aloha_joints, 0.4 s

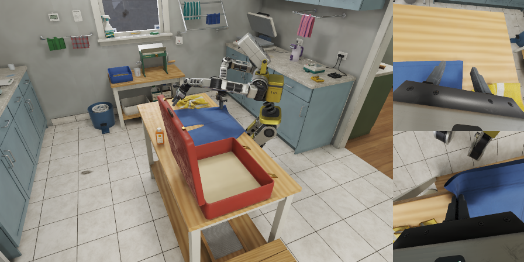R joints 100 1 -104 101 -83 75 -120, 328 70 874, 0 -1 -100, -61 79 -1, 4. L joints 104 18 -122 58 -101 57 72, 694 206 934, 57 24 -79, 39 -92 0, 59. Torso joints 357. Base. Camera 47 1817 1818, 23 -80 -56, -96 -27 -1
[1.808, 0.307, -2.130, 1.021, -1.763, 0.999, 1.263, 0.54, 1.739, 0.012, -1.818, 1.754, -1.447, 1.310, -2.090, 0.03, 0.357, 0.000, 0.000, 0.000]

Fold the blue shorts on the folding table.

[1.812, 0.321, -2.133, 1.035, -1.768, 1.001, 1.272, 0.54, 1.736, 0.009, -1.815, 1.747, -1.448, 1.309, -2.105, 0.00, 0.357, 0.000, 0.000, 0.000]
